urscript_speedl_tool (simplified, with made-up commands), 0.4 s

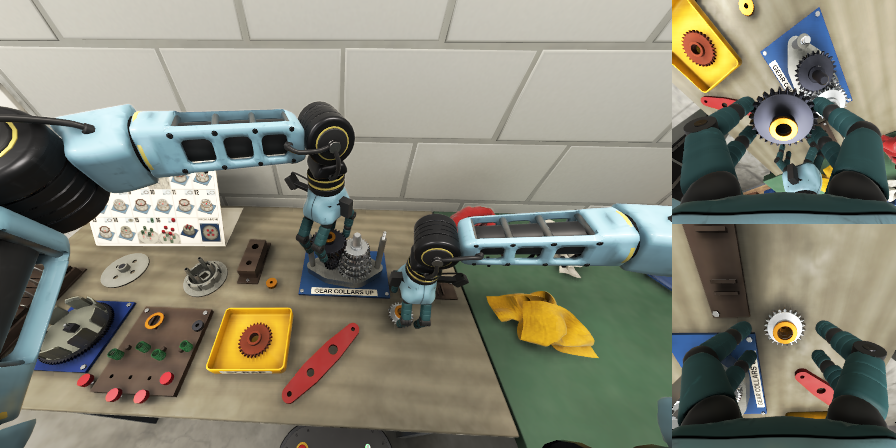R 159 492 233, 0 100 0, -4 0 -100, 66, tips 19 -41 131, 19 41 131, -19 41 131, -19 -41 131. L -16 349 305, 0 100 0, 57 0 82, 59, tips 19 37 131, 19 -38 131, -19 -39 131, -19 39 131. Base. Head -2 45. Camera 561, 0 70 71, 100 0 0

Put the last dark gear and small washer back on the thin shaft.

right: speedl(in_tool([-0.007, 0.003, 0.058, 0.00, 0.00, 0.00]), a=5)
right: rq_move(104)
right: set_thumb([0.000, 0.000, 0.000])
right: set_index([0.000, 0.000, 0.000])
right: set_middle([0.000, 0.000, 0.000])
right: set_ring([0.000, 0.000, 0.000])
left: speedl(in_tool([0.038, 0.053, 0.017, -0.01, 0.01, -0.40]), a=5)
left: rq_move(155)
left: set_thumb([0.000, 0.000, 0.000])
left: set_index([0.000, 0.000, 0.000])
left: set_middle([0.000, 0.000, 0.000])
left: set_ring([0.000, 0.000, 0.000])
set_base([0.000, 0.000, 0.000])
set_head([0.00, 0.00])
